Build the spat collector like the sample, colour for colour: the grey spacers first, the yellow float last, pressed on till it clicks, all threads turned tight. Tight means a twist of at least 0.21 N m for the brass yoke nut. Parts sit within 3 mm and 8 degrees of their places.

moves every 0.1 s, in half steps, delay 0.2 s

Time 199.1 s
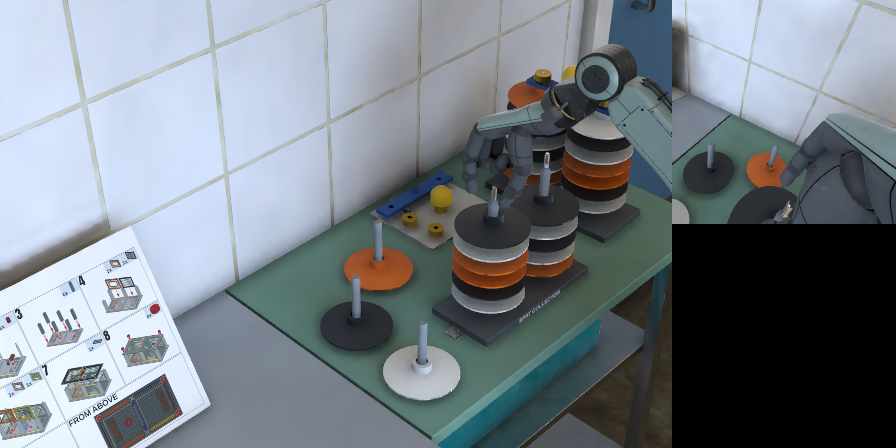C536 R548741598479595479428499570025t520525648i520587650m508552589r487548579e642729544

R408522490
R403530494
R403534497
R406538496
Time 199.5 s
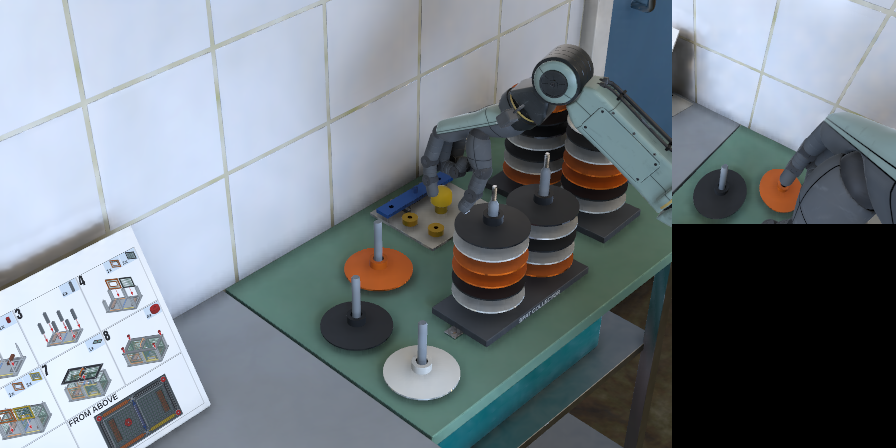C536 R530743595480596479428500569025t520525648i520587650m508552589r487548579e630728550

R410542494
R421556491
R436572489
R457586490
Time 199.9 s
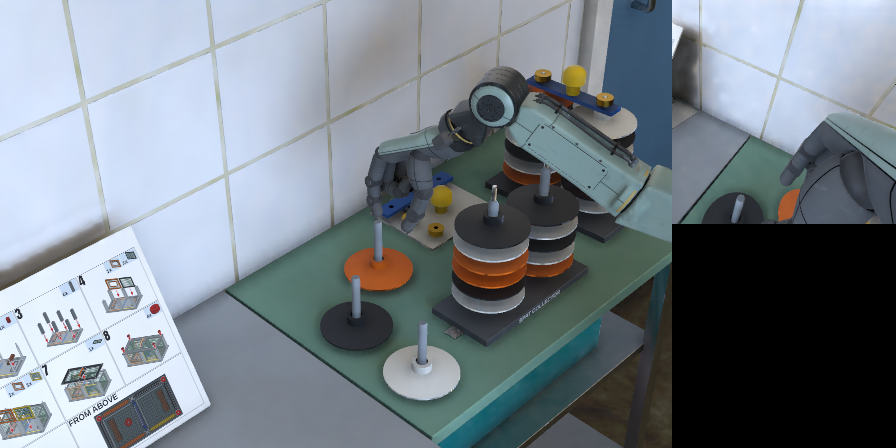C536 R509752593480596478428501569025t520525648i520587650m508552589r487548579e619725554

R472596492
R484598495
R492596497
R498580499
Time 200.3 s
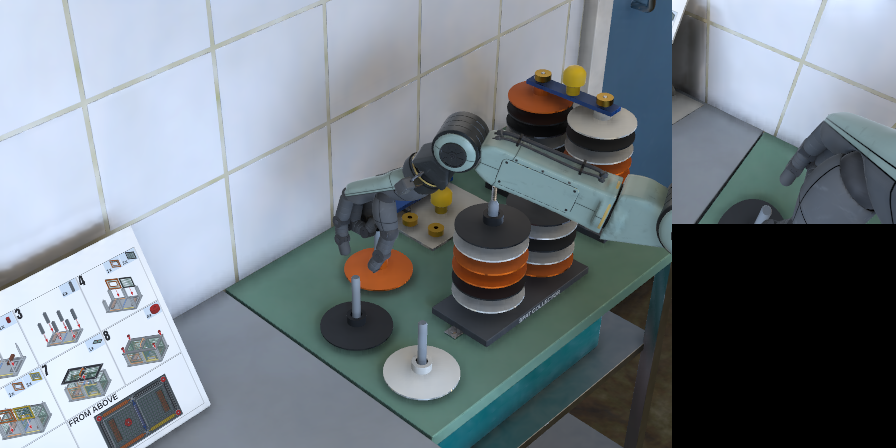C536 R500772591480596478428501569025t520525648i520587650m508552589r487548579e616725554

R502558501
R503532502
hold
hold
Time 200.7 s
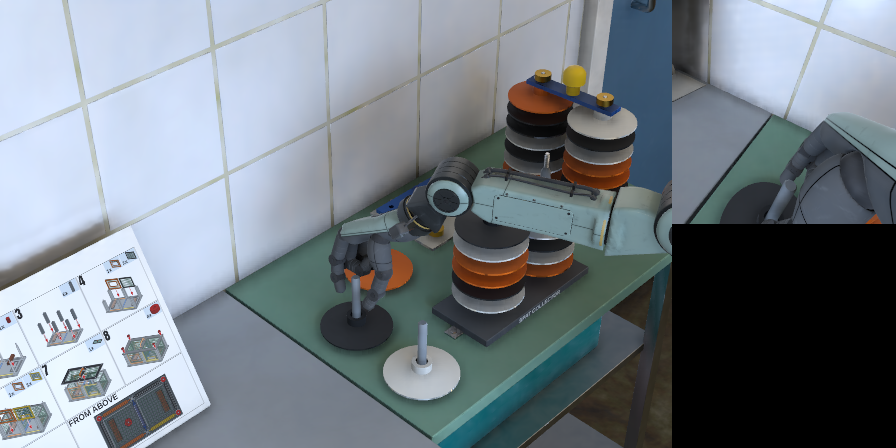C536 R499787591479595478428500569025t520525648i520587650m508552589r487548579e615724554

hold
R500518500
R500534500t500501500i500499500
R500534500t499504500i500495500
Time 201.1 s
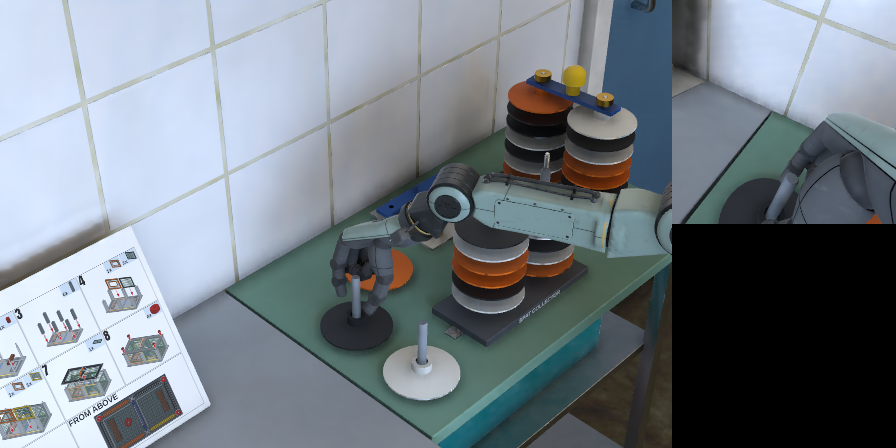C536 R499788591479595479428500570025t520525648i520587650m508552589r487548579e615724554

R500528500
R500518500i500495500
R500508500t500503500i500495500
Ri500495500
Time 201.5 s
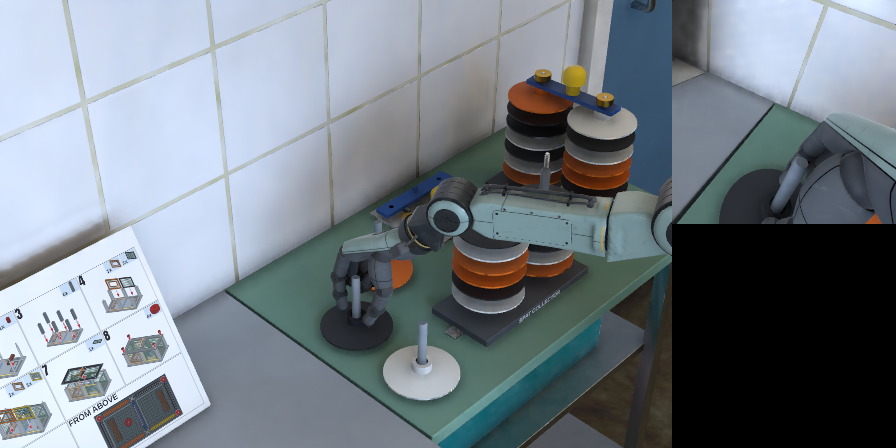C536 R499795591479595479428500569020t519529648i520583650m508552589r487548579e614724554

Rt500503500i500495500
Rt500503500i501495500
Rt500502500i500497499
R500496500t501506499i501493498m500500497r500500498
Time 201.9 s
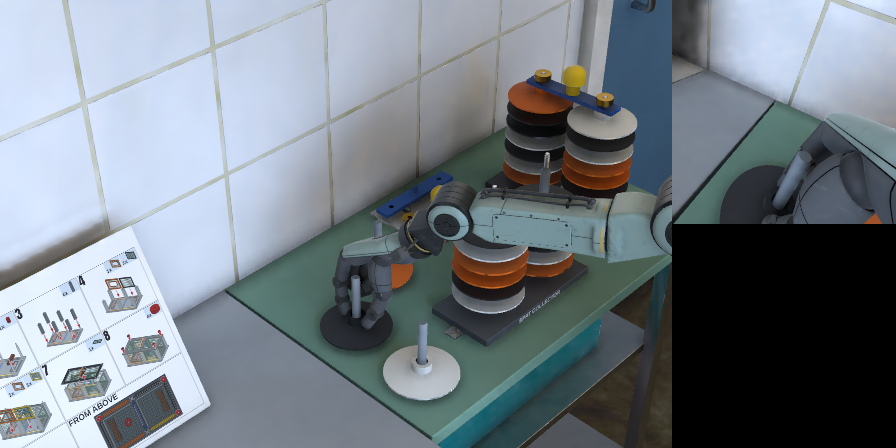C536 R499796591479595479428500570016t519531648i520579650m508552589r487548579e614724554

R500474500t501511497i502489496m500500496r500500496
R500448500t501512497i502489497
R500430500t501513497i502488497m500500496r500500496
R503420499m500500496r500500497
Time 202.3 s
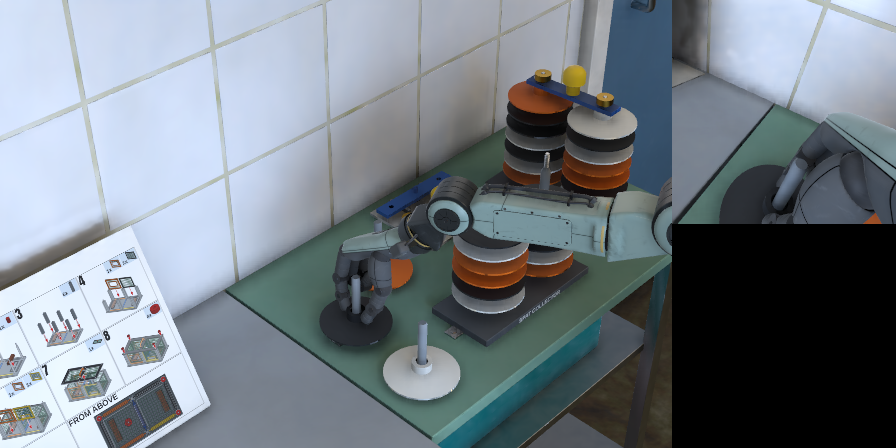C536 R499790591479595479428500570014t520532648i521577649m508553586r487548576e615724554

R500416500m500500496r500500497
R500416500m500500496r500501497
R505418503498500499500
R515422509m500500496r500501497
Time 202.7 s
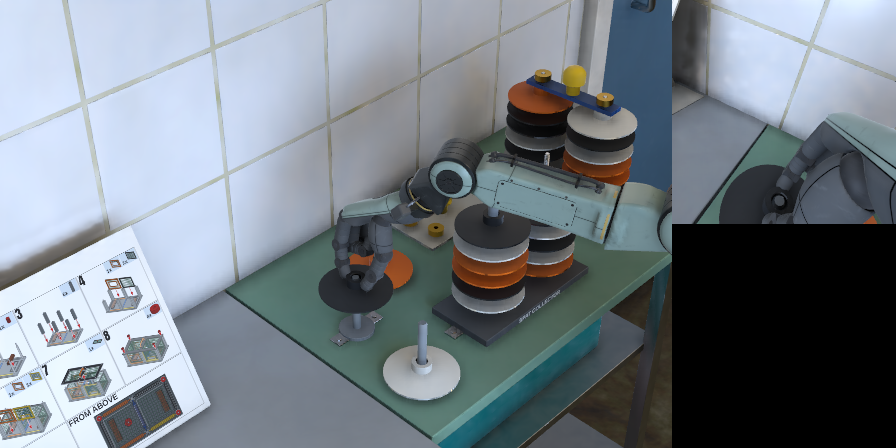C536 R499771591479595479428499570014t520532648i521577650m508553581r487549572e616725553

R532422520
R549422528m500501497r500501497
R561426535
R565430540
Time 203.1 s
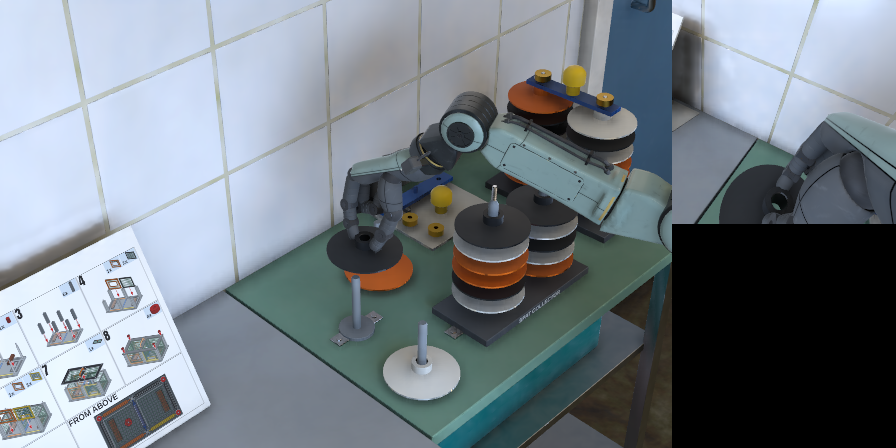C536 R506754595479595479429500570014t520532648i521577650m508553577r487550569e618725554

R567436544m500501499r500501499
R569440545
R573444545
R578448546
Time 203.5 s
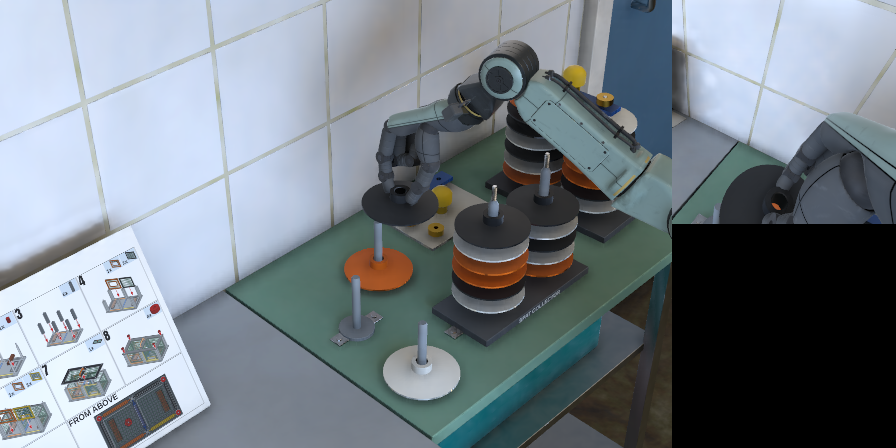C536 R521739604479595479428500570015t520532648i521577650m508554576r487551568e622726557

R581456543
R587464542
R591474540
R594482537
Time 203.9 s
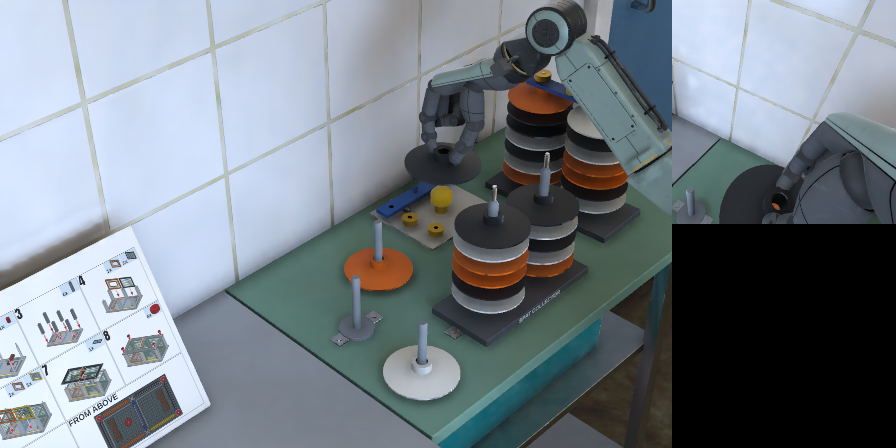C536 R539729613478595479428499570015t520532648i521577650m508554576r487551567e626726559

R598490532
R599500526
R597510522
R592518519
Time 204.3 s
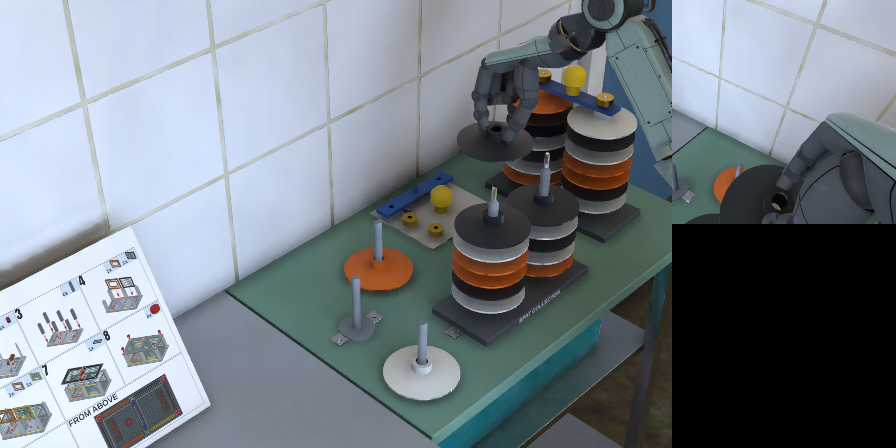C536 R560727620479595479428500570015t520532648i521577650m508554576r487551567e634728559

R570524513
R544526509
R520516505
R504506500
